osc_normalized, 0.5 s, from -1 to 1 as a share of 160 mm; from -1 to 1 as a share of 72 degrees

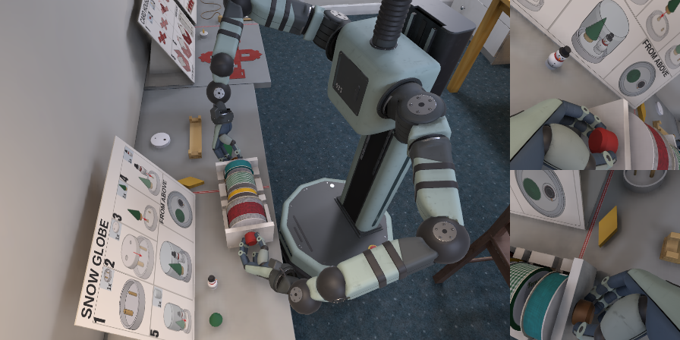R 468 -3 64, -38 79 -48, 63 -17 -76, 22, tips 12 21 104, 19 56 105, 3 55 104, -10 51 102. L 513 259 63, -18 -98 0, -75 14 64, 21, tips 12 -23 104, 20 -56 105, 4 -55 105, -8 -36 47. Base. Camera 653 647 839, -23 -59 -77, -93 36 0

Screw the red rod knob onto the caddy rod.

[0.000, -0.003, -0.006, 0.042, 0.241, 0.002, 0.81, 0.006, -0.004, 0.002, 0.001, 0.010, 0.006, 0.000, 0.000, 0.000, 0.000, 0.000, 0.000, 0.001, 0.000, 0.002, -0.042, -0.242, 0.005, 0.86, 0.000, 0.000, 0.000, 0.000, 0.000, 0.000, 0.000, 0.000, 0.000, 0.000, 0.000, 0.000, 0.000, 0.000, 0.000]
